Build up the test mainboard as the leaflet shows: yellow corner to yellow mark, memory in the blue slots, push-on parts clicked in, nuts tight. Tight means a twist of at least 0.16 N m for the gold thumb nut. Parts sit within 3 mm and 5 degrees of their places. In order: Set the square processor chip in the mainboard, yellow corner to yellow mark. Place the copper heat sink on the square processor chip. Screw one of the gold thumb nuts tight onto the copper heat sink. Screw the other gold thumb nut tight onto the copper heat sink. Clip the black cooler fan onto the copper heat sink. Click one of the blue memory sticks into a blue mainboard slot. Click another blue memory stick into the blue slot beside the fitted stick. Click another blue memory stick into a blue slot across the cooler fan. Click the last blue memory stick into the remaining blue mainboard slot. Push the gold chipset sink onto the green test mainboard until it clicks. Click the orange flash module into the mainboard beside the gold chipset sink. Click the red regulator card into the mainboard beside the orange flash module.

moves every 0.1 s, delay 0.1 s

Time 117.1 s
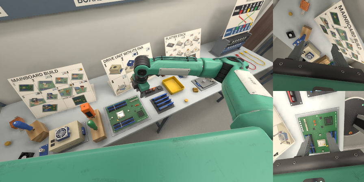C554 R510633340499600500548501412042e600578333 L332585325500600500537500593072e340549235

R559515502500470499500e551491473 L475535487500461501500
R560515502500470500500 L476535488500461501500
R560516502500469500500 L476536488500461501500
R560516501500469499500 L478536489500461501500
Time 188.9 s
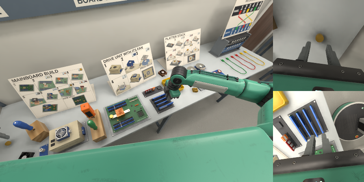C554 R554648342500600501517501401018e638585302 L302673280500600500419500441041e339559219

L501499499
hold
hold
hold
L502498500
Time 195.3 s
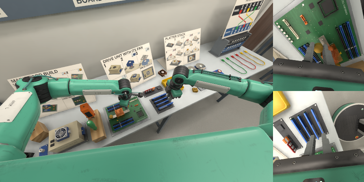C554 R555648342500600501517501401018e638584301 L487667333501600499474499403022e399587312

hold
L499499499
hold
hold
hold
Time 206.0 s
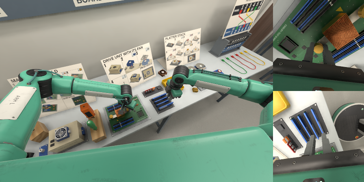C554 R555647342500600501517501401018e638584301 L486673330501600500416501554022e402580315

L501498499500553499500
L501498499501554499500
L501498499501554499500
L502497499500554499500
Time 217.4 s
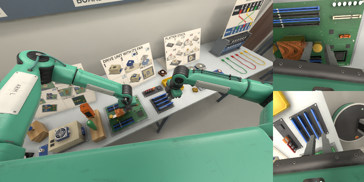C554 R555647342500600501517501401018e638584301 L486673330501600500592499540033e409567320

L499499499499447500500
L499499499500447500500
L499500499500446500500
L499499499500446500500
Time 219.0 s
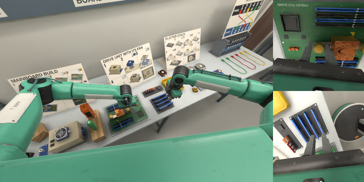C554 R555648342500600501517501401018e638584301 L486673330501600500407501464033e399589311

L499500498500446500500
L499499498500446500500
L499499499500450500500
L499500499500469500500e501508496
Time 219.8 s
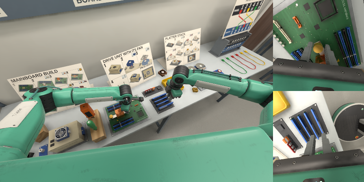C554 R555647342500600501517501401018e638584301 L486673330501600500479500402033e398598306

L499499499500545500500
L500498499500553500500
L500498498500554500500e504481510
L500498498500554500500
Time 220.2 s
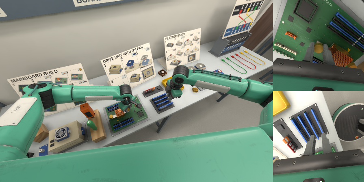C554 R555647341500600501517501401018e638584301 L486673331501600500426501433022e398594309

L500498498500554500500
L500498498500554500500
L500498498500554500500e505482509
L500498498500553499500
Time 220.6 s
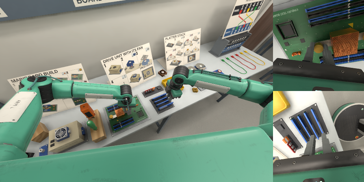C554 R555648341500600501517501401018e638584301 L486673330501600500402501517022e401585313

L500498498500553499500
L500497498501554499500
L501497499501554499500e507484507
L501497499500554500500
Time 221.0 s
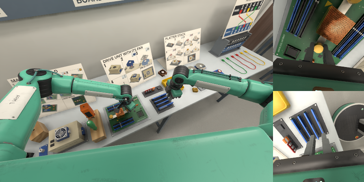C554 R555647341500600501517501401018e638584301 L486673330501600500444501583022e403578316

L501497499500554500500
L501497499500553500500
L501497499501553500500e508485506
L501497499501554500500
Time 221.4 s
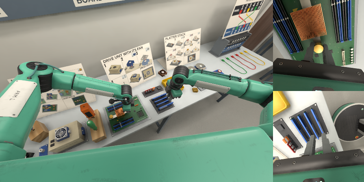C554 R555648341500600501517501401018e638584301 L486674330501600500510500599022e405574318

L501497499501554500500
L501497499500554499500
L501497499500554499500
L502497499501554499500e508488504
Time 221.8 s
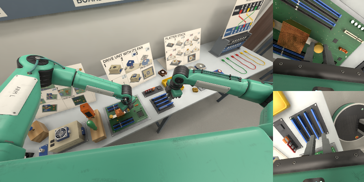C554 R555647341500600501517501401018e638584301 L486673330501600499579500561022e408569320

L502497499501554500500
L502497499501554500500
L502497499501554499500
L502497499501554499500
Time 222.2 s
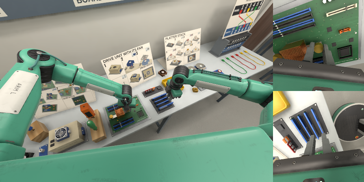C554 R555647341500600501517501401018e638584301 L486674330501600500599499486022e411564321

L502497499501554500500
L503497499501554500500e509490503
L503497499501550500500
L503497499501532500500
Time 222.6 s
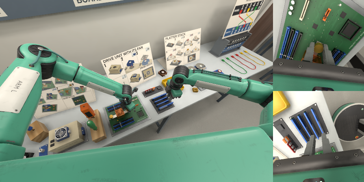C554 R555647341500600501517501401018e638584301 L486673330501600499559499420022e414560322

hold
hold
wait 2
L500499499500500500500
hold
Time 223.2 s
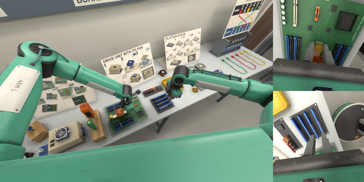C554 R555647341500600501517501401018e638584301 L486673330500600499543499410022e415558323

hold
hold
L499499499
hold
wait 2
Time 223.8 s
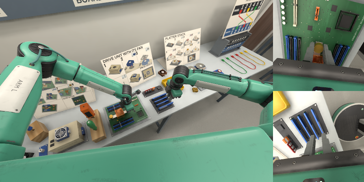C554 R555647341500600501517501401018e638584301 L485673330500600499543499410022e414558323

L501498499500478499510
L503497499500456499500
L502497499500447499500
L500499499500446500500
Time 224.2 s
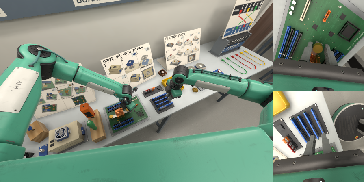C554 R555647342500600501517501401018e638584301 L486673330501600500576499435032e413560322

L499499499500446500500e495509498
L499499499500446500500
L499500498500447499500
L499500499500447499500
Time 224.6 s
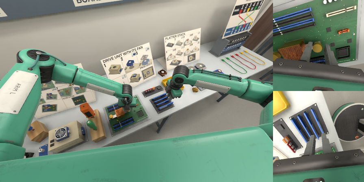C554 R555647342500600501517501401018e638584301 L486673330501600500599499510032e410564321

L498499499500446500500e495510497
L499499499499446500500
L499499499500447500500
L499500499500447500500
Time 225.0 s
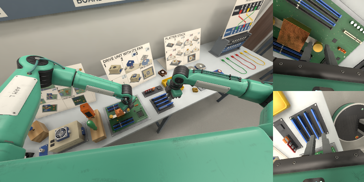C554 R555647342500600501517501401018e638584301 L486673330501600500554500584032e407570319

L499499499500446500500e494512496
L499499498500446499500
L499499498500447499500
L499500499500447500500
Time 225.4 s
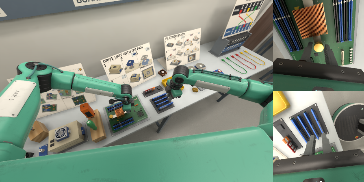C554 R555647342500600501517501401018e638584301 L486673330501600500487501599032e404574318

L499500499500446500500e498512496
L499500499500446500500
L499499499500447500500
L499499498500447500500
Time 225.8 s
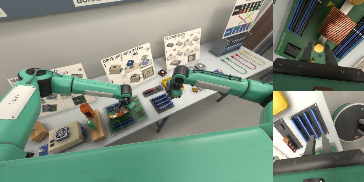C554 R555647342500600501517501401018e638584301 L486673330501600500414501551032e401582315

L499499499500447500500
L499500499500446500500e497516493
L499500499500446500500
L499499499500446500500
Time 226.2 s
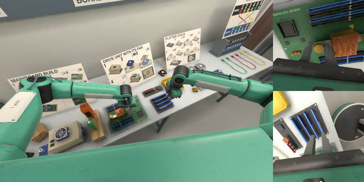C554 R555647342500600501517501401018e638584301 L486673331501600500401501483032e400587312

L499500498500447500500e498515493
L498500498500447500500
L499499499500446500500
L499499499499450500500
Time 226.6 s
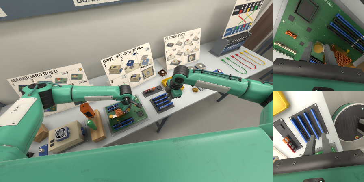C554 R555647342500600501517501401018e638584301 L486673330501600500443501418032e398594309

L499500499499469500500
L499500499500489500500
hold
hold
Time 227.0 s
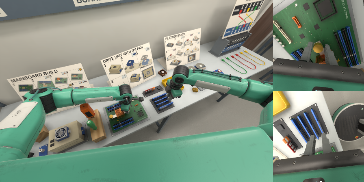C554 R555647342500600501517501401018e638584301 L486673330501600499478500402032e398599306

hold
hold
L500499499501523500467e502490506
L500499499501545500500
L499499499500554500500
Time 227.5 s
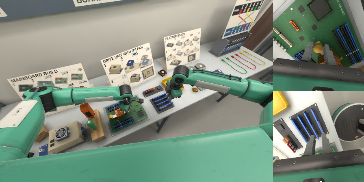C554 R555647342500600501517501401018e638584301 L486673331501600500456501410023e398597307

L500499498500555500500e505481511
L500498498500555500500
L500498498500552500500
L500498499500540500500
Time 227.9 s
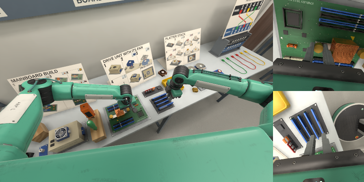C554 R555647342500600501517501401018e638584301 L486673330501600500405501469022e399589311

L500498499500527500500
L500498499500520500500
L500498499500519500500
L499499499500495500500
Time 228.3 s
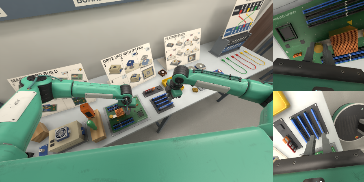C554 R555647341500600501517501401018e638584301 L486673330501600499400501508022e400586313

hold
L499499499500494500500
hold
hold
L500499499500515500500
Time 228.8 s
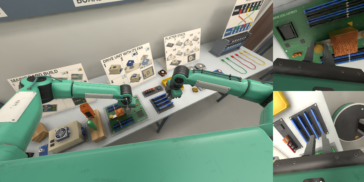C554 R555647342500600501517501401018e638584301 L486673330501600499400501501022e400587312

L500499499500530500500
L500499499500537500500e504488506
L500499499500537500500
L500499499501537499500
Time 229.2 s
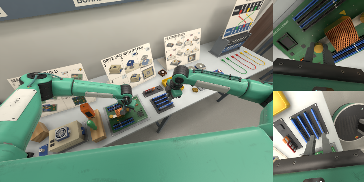C554 R555647342500600501517501401018e638584301 L486673331500600499409501542022e401584314

L500499499501538499500
L500499499500538500500
L500499499500538500500e507488506
L500499499500538500500
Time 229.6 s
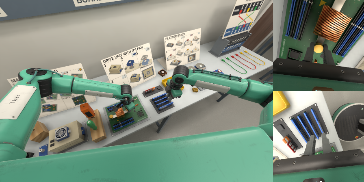C554 R555647342500600501517501401018e638584301 L486673331501600499444501583022e402580316

L500499499500538500500
L500499499500538499500
L501499499500538499500
L501498499500538500500
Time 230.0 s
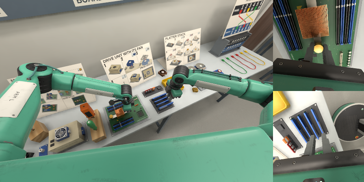C554 R555647342500600501517501401018e638584301 L486673330501600499502501600022e405575318

L501498499500538500500e505489504
L501498499500538499500
L501498499500536499500
L500498499501523500500
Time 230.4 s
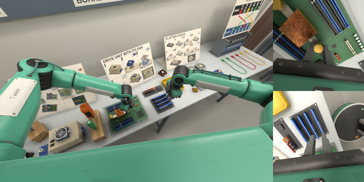C554 R555647342500600501517501401018e638584301 L486673330501600499548500588022e406572319

L500498500501509500500
hold
hold
L499498500
L499498500500501500511
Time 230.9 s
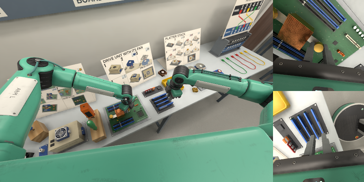C554 R555647342500600501517501401018e638584301 L486673330501600499559500581023e407571319

hold
hold
hold
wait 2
L499488498
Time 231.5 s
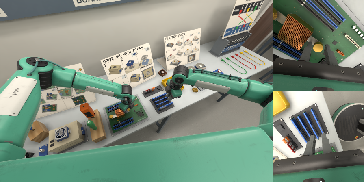C554 R555647342500600501517501401018e638584301 L486673330501600499560500580034e407570319

L498474498500500500540
L494458498500500499540e487470499
L489447497500500499538
L483441495500500500500
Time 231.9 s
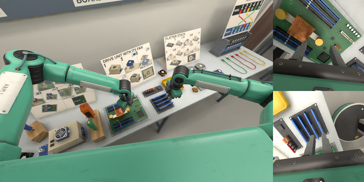C554 R555647341500600501517501401018e638584301 L484660330501600500560500580072e403563319

L478442493
L470446491500497500500
L463449490500495500500
L456455488499494500500e459471470
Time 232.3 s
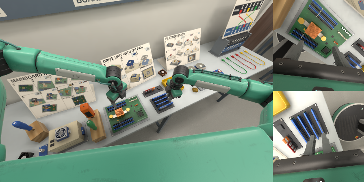C554 R555647342500600501517501401018e638584301 L474636327501600500557499582078e391547313

L451462485499493501500e455476464
L446470483500492501500e452483457
L443477483500492500500e452490451
L441484482499492500500e454496447
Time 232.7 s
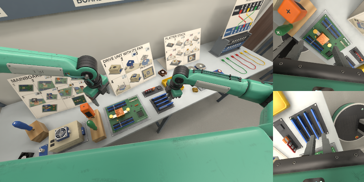C554 R555647342500600501517501401018e638584301 L453620321501600500549499587078e371536297

L439489480499493501500
L438495479500493501500
L438500479500492501500
L439505478499492501500e470516434
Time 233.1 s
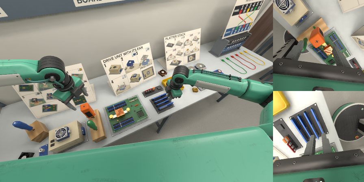C554 R555647342500600501517501401018e638584301 L428617313501600501539499592078e351537271

L440509476499492501500e476519433
L442513475500492501500e481524431
L443517473500493501500
L446522471499493501500
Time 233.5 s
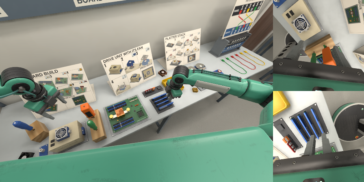C554 R555647342500600501517501401018e638584301 L403621304501600501528499596078e340546241

L450527469499492501500
L455532466500492501500
L460535464500493501500
L463536463500493501500
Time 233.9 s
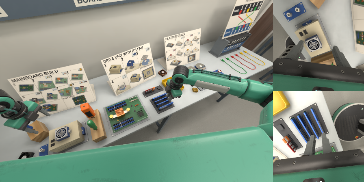C554 R556647342500600501517501401018e638584301 L383633291501600500517499599078e340558212

L465538463500492501500e510502460
L466539463500492501500
L464538465500493501500
L463537467
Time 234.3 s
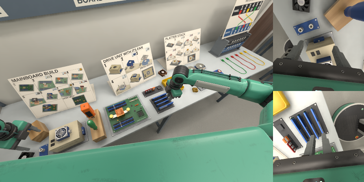C554 R555647342500600501517501401018e638584302 L367650276501600501506499600078e345560193

L461536468e504491489
L461534470e500486499
L463532473e497488504
L471524480e498493508
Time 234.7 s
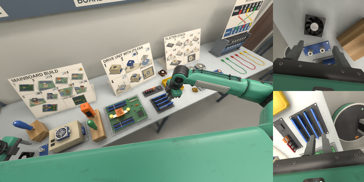C554 R555647342500600501517501401018e638584302 L350666263501600501504499600078e347556187

L480516486e497493510
L491507492
hold
L501499499
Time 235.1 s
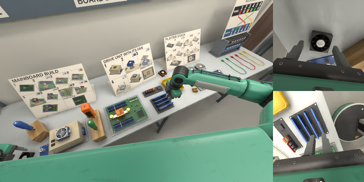C554 R556648342500600501517501401018e638585302 L343673258500600501504499600078e346554190

hold
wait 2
L502499500
L503499500
hold
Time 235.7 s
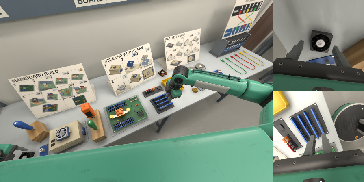C554 R556648342500600501517501401018e638585302 L343673258500600501504499600078e346554190

hold
hold
L500507502499500500500
L499515504
Re500500501 L499518504e492501526
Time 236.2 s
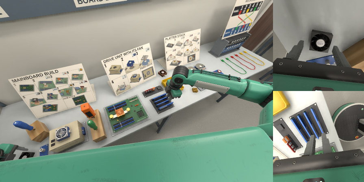C554 R555648342500600501517501401018e638585302 L343675258500600500503500600078e345554192

L500516502e494500524
L501509500e497500514
hold
L501499498
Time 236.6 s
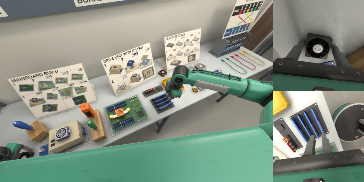C554 R556647342500600501517501401018e638584302 L343681259501600500503500600078e342554200

hold
L501499500500500501460
L501499500500500501460
L501499499500500500460
